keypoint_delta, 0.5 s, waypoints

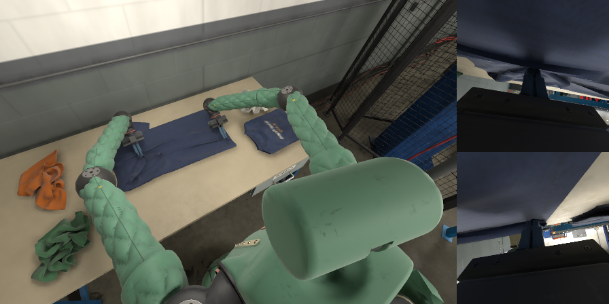R 65 1007 808, 46 57 -68, 83 0 56, 2. L -401 1003 644, 39 70 -59, 83 0 55, 3. Base. Camera 1828, 7 82 57, 100 -9 0

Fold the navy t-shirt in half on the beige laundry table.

R500500500504500503497500498 L501500499495500498502500503
